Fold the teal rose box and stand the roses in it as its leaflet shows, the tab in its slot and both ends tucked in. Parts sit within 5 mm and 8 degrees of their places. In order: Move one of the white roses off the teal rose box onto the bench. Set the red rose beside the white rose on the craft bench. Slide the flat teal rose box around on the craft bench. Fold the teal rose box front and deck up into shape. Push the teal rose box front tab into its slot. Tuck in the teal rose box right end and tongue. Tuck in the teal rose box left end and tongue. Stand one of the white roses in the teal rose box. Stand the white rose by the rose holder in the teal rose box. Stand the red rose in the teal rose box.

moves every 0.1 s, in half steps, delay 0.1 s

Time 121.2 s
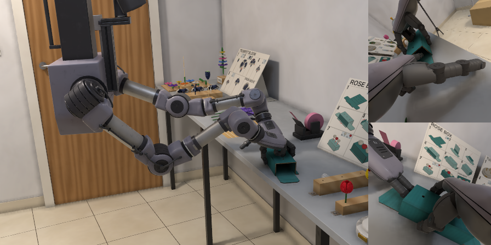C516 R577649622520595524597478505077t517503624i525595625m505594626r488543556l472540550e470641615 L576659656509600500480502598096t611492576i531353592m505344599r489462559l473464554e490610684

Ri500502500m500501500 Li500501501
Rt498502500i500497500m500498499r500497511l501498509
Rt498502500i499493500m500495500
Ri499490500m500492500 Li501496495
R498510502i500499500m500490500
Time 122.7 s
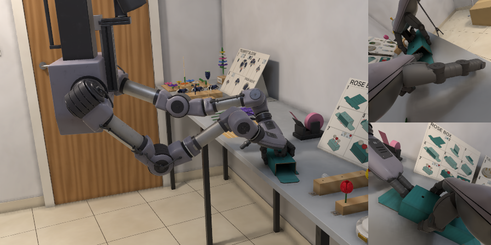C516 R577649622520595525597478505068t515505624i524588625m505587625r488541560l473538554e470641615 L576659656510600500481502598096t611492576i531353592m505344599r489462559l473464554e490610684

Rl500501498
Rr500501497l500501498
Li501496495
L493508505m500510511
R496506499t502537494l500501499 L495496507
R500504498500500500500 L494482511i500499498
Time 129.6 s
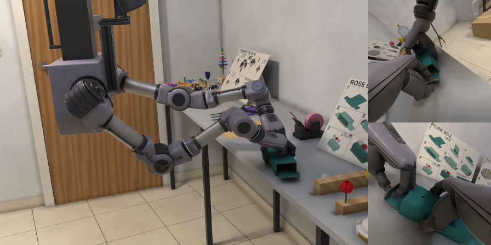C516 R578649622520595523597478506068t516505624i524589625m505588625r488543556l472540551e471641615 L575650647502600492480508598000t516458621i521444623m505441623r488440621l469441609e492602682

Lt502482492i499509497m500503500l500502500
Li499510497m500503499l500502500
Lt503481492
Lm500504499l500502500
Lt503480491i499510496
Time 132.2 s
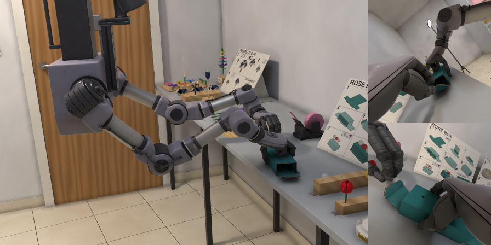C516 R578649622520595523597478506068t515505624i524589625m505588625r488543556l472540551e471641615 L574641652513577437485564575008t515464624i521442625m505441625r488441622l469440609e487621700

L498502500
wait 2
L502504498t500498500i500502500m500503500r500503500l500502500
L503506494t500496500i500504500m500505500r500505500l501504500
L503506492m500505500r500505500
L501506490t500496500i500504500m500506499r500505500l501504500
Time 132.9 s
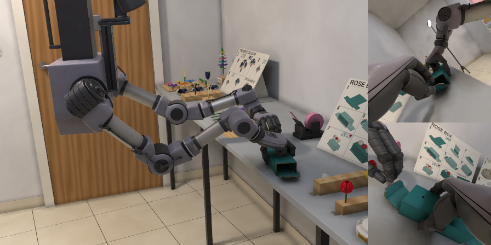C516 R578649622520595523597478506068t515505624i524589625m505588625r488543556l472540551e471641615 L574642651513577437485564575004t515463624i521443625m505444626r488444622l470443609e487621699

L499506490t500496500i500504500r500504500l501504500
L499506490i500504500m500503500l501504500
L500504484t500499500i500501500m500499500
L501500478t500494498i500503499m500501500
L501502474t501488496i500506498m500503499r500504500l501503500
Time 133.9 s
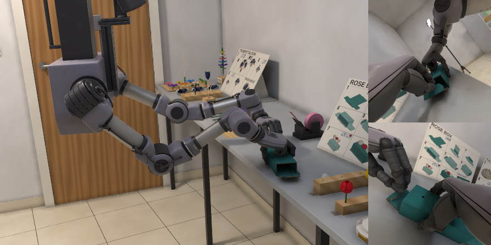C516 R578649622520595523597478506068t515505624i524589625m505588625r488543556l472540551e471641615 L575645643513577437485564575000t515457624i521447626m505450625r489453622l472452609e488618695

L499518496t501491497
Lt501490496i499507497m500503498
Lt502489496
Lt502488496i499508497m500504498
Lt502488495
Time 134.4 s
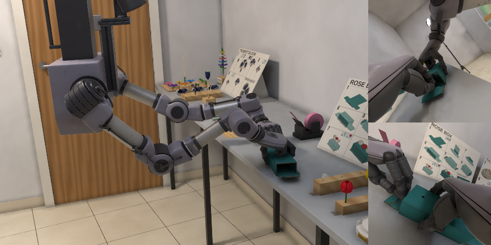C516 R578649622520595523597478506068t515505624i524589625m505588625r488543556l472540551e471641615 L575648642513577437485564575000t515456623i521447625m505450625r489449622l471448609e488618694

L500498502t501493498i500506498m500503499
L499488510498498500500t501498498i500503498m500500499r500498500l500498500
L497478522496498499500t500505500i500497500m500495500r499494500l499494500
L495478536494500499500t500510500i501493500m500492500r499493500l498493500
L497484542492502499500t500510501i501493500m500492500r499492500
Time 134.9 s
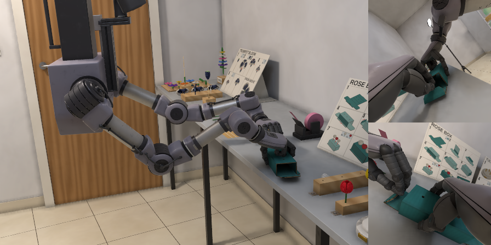C516 R578649622520595523597478506068t515505624i524589625m505588625r488543556l472540551e471641615 L574644646514575435485566574000t515459623i521444625m505445625r488445622l470443609e487621697

L498500548490500499500t500509501l499496500
L496510546490500499500t500504501
Rt501532496i500485500m499486498 L496512530t500501500
Ri500485500m499486498 L498504512t500499500i500501500
Ri500485500m499486498
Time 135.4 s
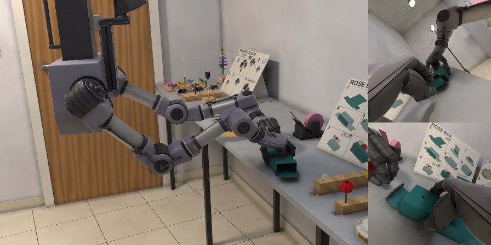C516 R578649622520595523597478506068t515505624i524589625m505588625r488543556l472540551e471641615 L574645655514571431485570569012t515467624i522439625m505440625r488439622l469439609e487622703

Ri500485499m499486498
Ri500485499m499486498 L498502498
Ri500485500m499486498 L498514484498500500500
Ri500485500m499486498 L500526468496500499500
Ri500485500m499486498 L500520466
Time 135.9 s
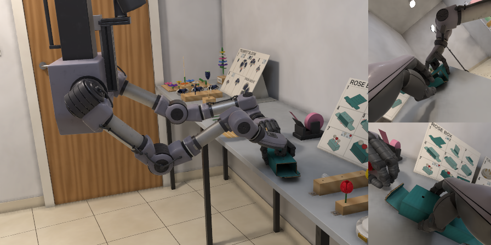C516 R577649622520595523597478506068t515505624i524589625m505588625r488543556l472540551e471641615 L574648651514570430486571568011t515467624i522440625m505440625r488439622l469439609e487621702

Ri500485500m499486498 L501508474
Ri500485500m499486498 L501502476
Ri500485500m499486498 L501500476i500498501
Ri500485500m499486498 L501498478i500497501
Ri500485500m499486498 L500496482504500501500
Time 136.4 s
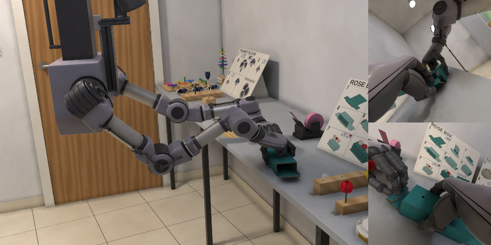C516 R578649622520595523597478506068t515505624i524589625m505588625r488543556l472540551e471641615 L574648645514570430486571569011t515467624i522440626m505441625r488439622l469439609e488619698

Ri500485499m499486498 L500492484i500499500
Ri500485499m499486498 L500492484504500501500i500501500
Rt502531496i500485500m499486498
Ri500485500m499486498 Lm500499501
Ri500485500m499486498 Lt500499500
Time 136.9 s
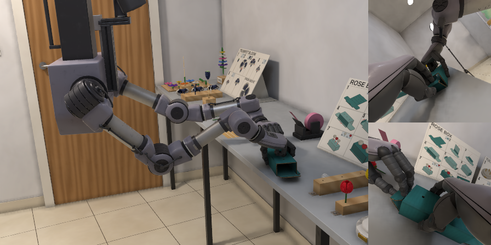C516 R578649622520595523597478506068t515505624i524589625m505588625r488543556l472540551e471641615 L575647642514572432486570570012t515467624i522440626m505440625r488439622l469439609e488619696

Ri500485500m499486498
Ri500485500m499486498 L498500498t500500501i500503499r500502500l500501500
Ri500485500m499486498 L501498496498500500500t501493498i500505498m500503499r500505500l501504500
Ri500485500m499486498 L503494492494500499500t501492498r501507500l501506500
Ri500485499m499486498 L503492492t501491497m500503499l501506500
Ri500485499m499486498 L503490494496500499500t500492498i500503500m500502499
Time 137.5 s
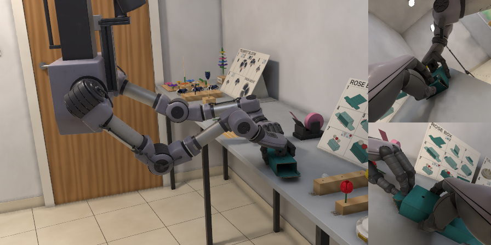C516 R578649622520595523597478506068t515505624i524589625m505588625r488543556l472540551e471641615 L575646641514570430486572568007t515465624i521443624m505442625r488444622l470444609e488618696

Ri500485500m499486498 L501488494494500497500r500503499
Rt503531496i500485500m499486498 L501488496490500497500
Ri500485500m499486498 L499492494490500499500t501495499m500501500
Ri500485500m499486498 L501496492492500499500i500501500l500501500
Ri500485500m499486498 Li500501500
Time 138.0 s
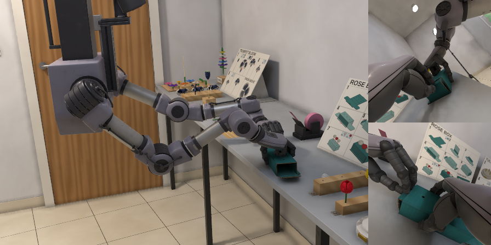C516 R577649622520595523597478506068t515505624i524589625m505588625r488543556l472540551e471641615 L575643640515565425487576564002t515462624i521447624m505443624r489447621l471446609e489617697

Ri500485500m499486498 Lt501495498i500501500m500501500l500501500
Ri500484500m499486498 Lt501494498l500501500
Ri500485500m499486498 L498500498m500501500
Ri500485499m499486498
Ri500485499m499486498 Lt501495499
Ri500485500m499486498 Lt500497499i500499500
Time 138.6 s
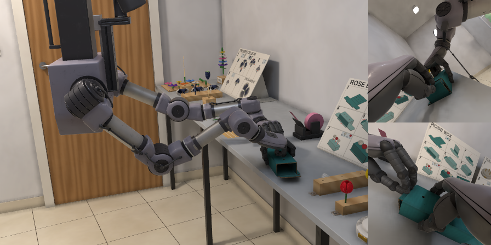C516 R577649621520595523597478506068t515505624i524589625m505588625r488543556l472540551e471641615 L575643640516564425487576563001t515462624i521448624m505445624r489447621l471448609e489617697

Ri500485500m499486498 L502496496t500499500i500499500
Ri500485500m499486498 L505494493t500500499
Ri500484500m499485498 L507494491t500500499m500499500r500499500l500499500
Ri500484500m499485498 L506498489t500499499i500497501m500498500r500498500l500498500
Ri500484500m499485498 L506498487t500499500m500497500
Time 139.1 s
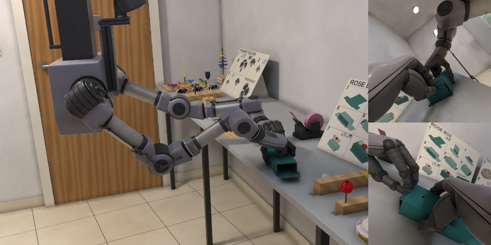C516 R578649621520595523597478505068t515505624i524589625m505588625r488543556l472540551e471641615 L576643638515564425487576563004t515466624i521451622m505443624r489446621l471446609e491613696

Ri500484499m499485498 L504500486t500500499i501493502m500496500r500497500l499497500
Ri500484499m499485498 L502500484t500503500i501485503m500495501r499493500l499495500
Ri500484499m499485498 L500500484t499504500i502480504m500495501r499491500l498492500
Ri500484500m499485498 L500500486t499504501i502476505
Ri500485500m499485498 L500500488t499503500i502474506m500498500l499494500
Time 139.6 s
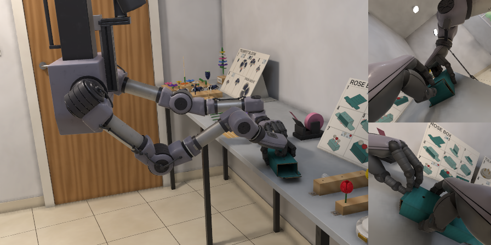C516 R578649621520595523597478505068t514505624i524589625m505588625r488543556l472540551e471641614 L577642637516564425487577563016t515471624i521442623m505437625r488437621l469439609e493608696

Rt505531496i500485500m499485498 Li501486503m500499500l499496500
Ri500485500m499485498 Li500503500
Ri500484500m499485498 Lt500499500i499508499
Ri500484500m499485498 L499502496i499507499
Rt505531496i500484500m499485498 L499502494
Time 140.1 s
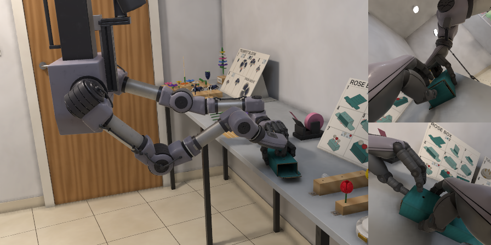C516 R578649621520595523597478506068t514505624i524589625m505588625r488543556l472540551e471641615 L577642636516564425487577563022t514473624i522435625m505437625r488436621l468435609e493607695

Ri500485499m499485498 Lt501498500e495512495
Ri500485499m499485498 Lt501497500e493516495
Ri500485500m499485498 Le494510497
Ri500485500m499485498 Le496502498
Ri500485500m499485498 Lt501497500e496502498
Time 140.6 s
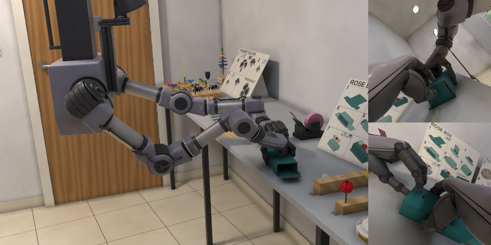C516 R578649621520595523597478506068t515505624i524589625m505588625r488543556l472540551e471641615 L577642636516565425487576563021t515472624i522436625m505437625r488436621l468435609e493609695

Ri500484500m499485498 Le498498498
Ri500484500m499485498 Lt501497500e498498498
Ri500484500m498485498 Lt501497500e498498498
Rt504525498i500488500m499488499 Le496504498
Rt501510500i500495500m499495500 L497498508504498502500e482538498
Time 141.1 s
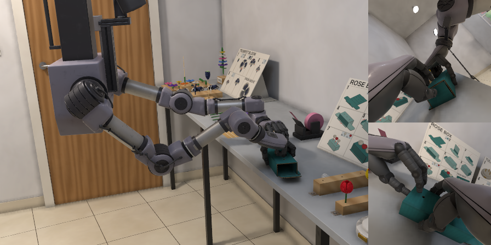C516 R578649621520595523597478506068t515505624i524589625m505588625r488543556l472540551e471641615 L577642636516564425487576563020t515471625i522436625m505437625r488436621l468435609e493609695

Rt500499500i500501500m500501500 L493490521512498504500e470558498
L488468529524498505500
Ri500501500m500501500 L488446531531498506500
Rt500499500 L486450532537498509500t499501500
R500500500t500498500i500502500m500502500 L481468534539498509500
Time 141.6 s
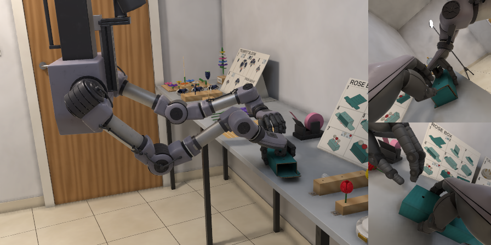C516 R578649622520595523597478506073t515502624i525591625m505590626r488543556l472540551e471641615 L574633644513582445482557580018t515469625i522436625m505436625r488436621l468435609e487619693

R498480500t500493500i501506500m500506500r500499502l500499502 L480486534539498509500
R498452500t500492500i501508500m500509500r500496504l500499504 L477492535539500511500
R502422500r500497507l500499504 L475496535539500511500
R502412500t500498500i500502500m500503499r500498507l500499505 L478496533539498509500
R500436500r500500505l500499504 L475498535539498509500
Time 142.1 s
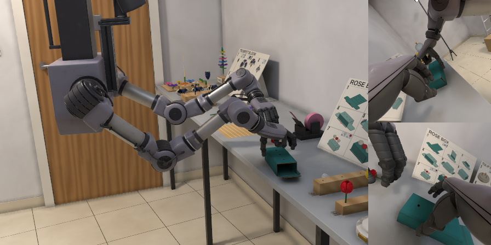C516 R577634622520595523597478506089t515494624i525599625m505599625r489540563l473539556e475636616 L568632655506597477476524594019t515470625i522436625m505436625r488436621l468435609e487618688

Rr500500503l500499504 L476500533537500509500
R500498500t500501500r500500502l500499502 L483502522525500507500
hold
hold
hold
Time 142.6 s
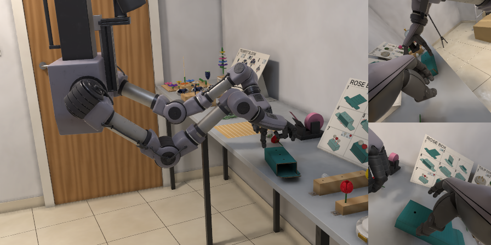C516 R577632622520595523597478506088t515495624i525599625m505598625r489540566l473538559e477635616 L565632659502600491475509596019t515470625i522436625m505436625r488436621l468435609e487617685

hold
hold
B501497500
B504487498
R500500498 B509472495
B514458493
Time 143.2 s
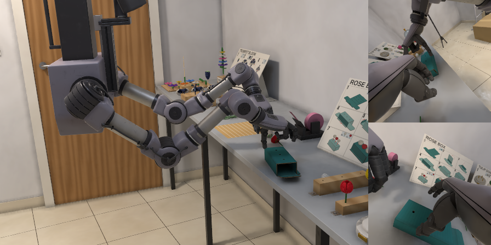C516 R579633614520595523597478505088t515495624i525599625m505598625r489540566l473538559e478635610 L567632652502600491476509597019t515470625i522436625m505436625r488436621l468435609e489616679

B517449492
B517447491
B516452492
B513462494
B508477497
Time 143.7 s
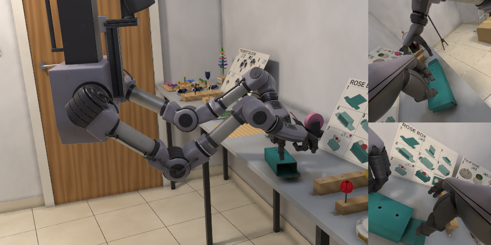C516 R587632584521595522597478503088t515495624i525599625m505598625r489540566l473538559e486635583 L576632622502600491479509597019t515470625i522436625m505436625r488436621l468435609e499616652

hold
L497500510
hold
hold
hold
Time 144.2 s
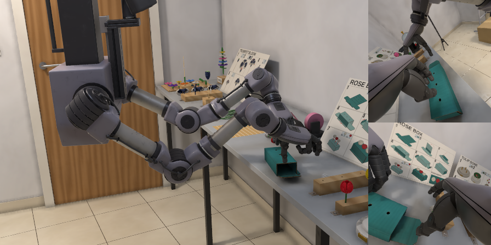C516 R588632583521595523598478502088t515495624i525599625m505598625r489540566l473538559e487635581 L577632621502600491479509597019t515470625i522436625m505436625r488436621l468435609e500616650

hold
hold
hold
hold
Rt500498500i500502500m500502501r500499508l500499503
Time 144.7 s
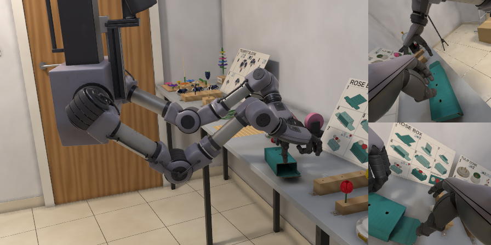C516 R588632583521595523598478502088t515495624i525599625m505598625r489540566l473538559e487635581 L577632621502600491479509597019t515470625i522436625m505436625r488436621l468435609e500616650

Rt500495500i500504500m500504501r500502529l501497518
Rt500493499i501506499m500506500r498531552l498516543
Rm500506500r496558546l490551544
Rr495558525l487565523
Ri500501500r497537504l490547502
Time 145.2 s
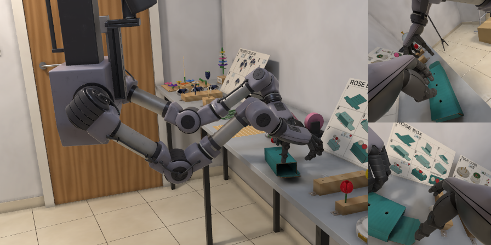C516 R588632583521595523598478502096t515488623i526605624m505606625r486589623l465581609e487635581 L577632621502600491479509597019t515470625i522436625m505436625r488436621l468435609e500616650

Rr498517499
Ri500497501m500499500r500502499l501495502
R498502498501490496500t500503501i499491501m500496500r500495499l501494503 L500512502
R494506497501474492500t500507501i499489501m500492500r501490499l501494503 L497530506
R491510495501464490500t500510501i499489500m500490500r501490500l501496502 L498538504
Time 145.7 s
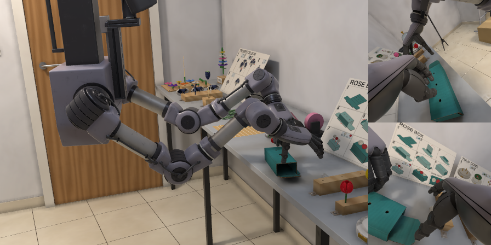C516 R587633583522594525596474514090t515493624i525595626m505601625r485596621l462593608e486636578 L576636622502600491479509597019t515470625i522436625m505436625r488436621l468435609e499618650

R491510495501462490500t500511501i499490500m500489500r501490500l502493502 L498534502
R493510495503462490500t500510500i499489500m500489500r501489500l502491501 L500530500502500500500
R495510495503462490500t500511500i499489500m500489500r501489500l502490500 L502528500
R493510493503462490500t500510500i499489500m500489500r501489500l502490500 L500522500
R491510493503462490500t500510500i499489500m500489500r501489500l502490500 L496522498
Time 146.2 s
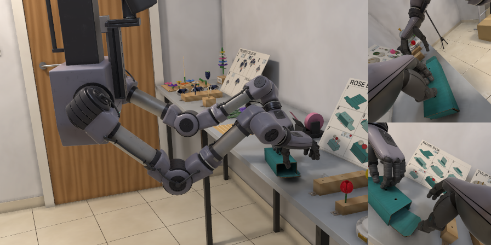C516 R586635583520592533584466542060t515508625i523580626m505585626r486580622l465579609e487638565 L577640623502600492479508597018t517469624i522436625m505436625r488436621l468435609e498620650

R491510493504462488500t500510500i499489500m500489500r501489500l502490500
R491510493502464488500t500510500m500489500r501490500l501496500 Lt497502500
R491510493501464490500t500510500i499495500m500489500r500495500l501496500 Lt496502500
R491508493503462490500t500510500i500496500m500494500r500497500l501497500 Lt496502501
R491508493503462490500t500504500m500495500 Lt496503501
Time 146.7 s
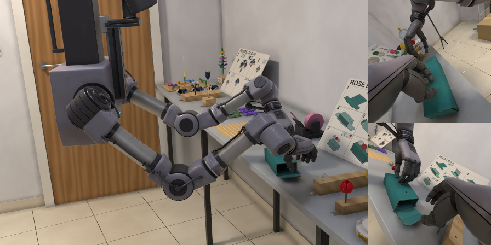C516 R583638582516590541562458567031t515523625i522568626m505569626r487568622l467569609e489636553 L577640622502600493479507597018t516469623i522436625m505436625r488436621l468435609e498620650

R493508493503464490500t500505500
R493508495501464490500t500504499i500497499m500497499r500499500 Lt496503501
R493510495501462490500t500502500i500500499m500500499 Lt496503501
R491510495501462490500i500501500 Lt495503501
R491508495503464490500m500501500
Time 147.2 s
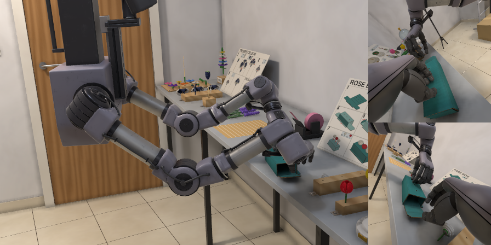C516 R581640581510588547531452582024t515527625i522566625m505566625r487567622l468568609e494629548 L577640622502600493479507597018t516469624i522436625m505436625r488436621l468435609e498620650

R493512495501466490500
R494518497501468492500
R494532503501474494500 Lt495504501
R495546509501486496500 Lt495504502
R495542522
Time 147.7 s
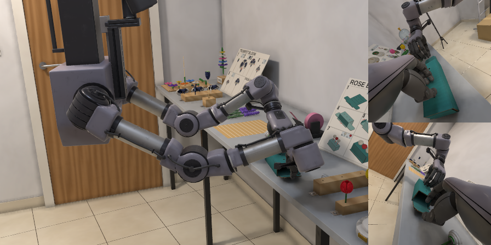C516 R580647582504586550506450586025t515527625i522567625m505567625r487567622l468568609e500619548 L577640622502600493479507597018t516470624i522436625m505436625r488436621l468435609e498620650

R496520532 L498522500
R497506526
R497502510
Lt494505500
R498502500
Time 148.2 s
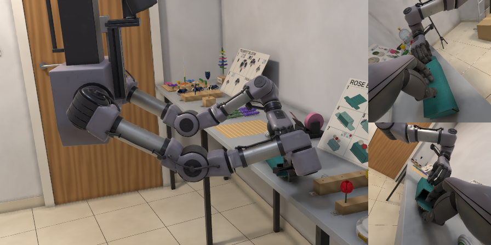C516 R579650586504587550506450586024t515528625i522567625m505567625r487567622l468568609e500621551 L577640622502600493479507597018t516469625i522436625m505436625r488436621l468435609e498620650

Rt500501500r500499500l500499500 Lt494506500
R498502502492498501500t500504500i500496500m500497501r500496500l501496500
R496502501480498501500t500505500i500495500m500496501r500495500l501495500
R496498503471500502500t500505500i500495500m500495500r500495500l501495500 Lt494505501
R498498504467502502500t501500500i500495500m500494500r500495500l501495500
R499500504467500502500t500499500i500495500m500494500r500495500l501495500
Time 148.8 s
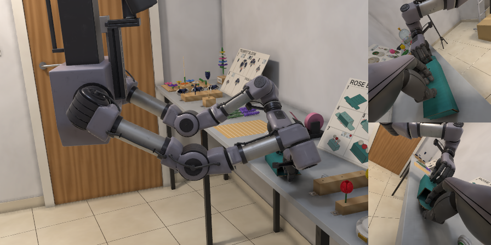C516 R579650586502593536506464593015t515532625i522562625m505563626r488561622l469562609e500621556 L577640622502600493479507597018t515470624i522436625m505436625r488436621l468435609e498620650

R499502504469500502500i500495500m500499500r500495500l501495500
R500504502467500502500i499495500m500500499r500495500l501495500 Lt494506501
R498504500467500502500i499495500r500495500l501495500
R498504500477500503500i499494499r500495500l501495500
R498506500t501511497i499493497m500498499r500498500l500498500 Lt494506501
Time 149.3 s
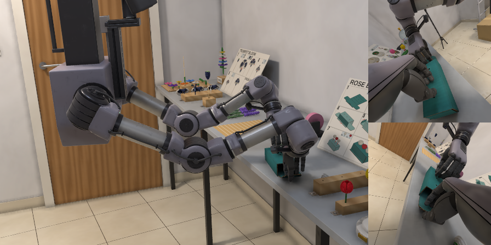C516 R579650586501599510507490599017t514528625i521559627m505561625r489554622l470555610e502618564 L577640622502600493479507597019t515470624i522436625m505436625r488436621l468435609e498620650

R496510498t502522493i499488495m500497499r500497499
Rt504531488i499485493m500494497r500498498
R498506498t503527489i499487494r500497498 Lt494507501
Rr501493497
R498502500498500500500t503521491i499488495m500498500
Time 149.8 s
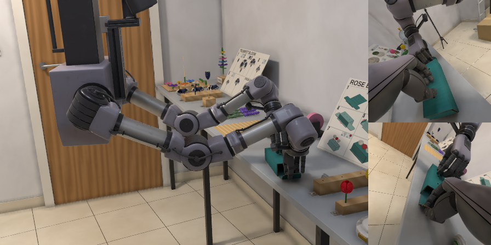C516 R579651585500600508506492599000t515539622i521552624m505555622r488556623l471553609e502617564 L577640622502600493479507597019t515470624i522436625m505436625r488436621l468435609e498620650

Rm500497500l500499500
Rt503522491i499487495 Lt495507501
Rt503520492i499488495m500497499l500499500
R498500500t501509497i500495498m500499499r500497499
R498496500504500501500t500500499i500500499m500501500r500501500l500501500
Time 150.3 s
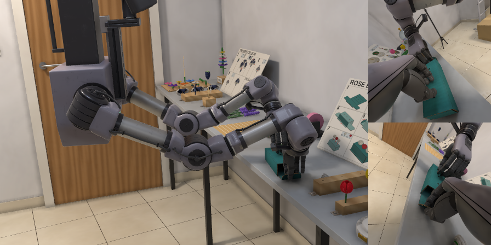C516 R579651585501600507506493600000t514538623i521551624m505554623r489556623l471552610e502617564 L577640622502600493479507597019t515470624i522436625m505436625r488436621l468435609e498620650

R498484504512500500500t500499500i500501500l500502500
R497472510522500499500m500501500
R496470516529500498500
R495474520531502498500m500499500
R495480524533502498500t501503499
